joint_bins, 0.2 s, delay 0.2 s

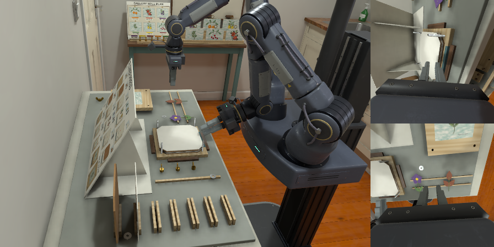R joints -16 21 -24 102 -14 56 2, 440 -275 155, 0 0 -100, -2 -100 0, 20. L joints -52 64 11 133 -116 80 79, 353 -34 68, 88 -1 -47, -47 1 -88, 14. Torso joints 533. Base. Camera 635 825 656, -20 -82 -53, -98 19 7

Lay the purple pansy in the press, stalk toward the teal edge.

118 131 128 159 122 99 148 40 142 84 136 136 142 102 92 69 128 128 128 128
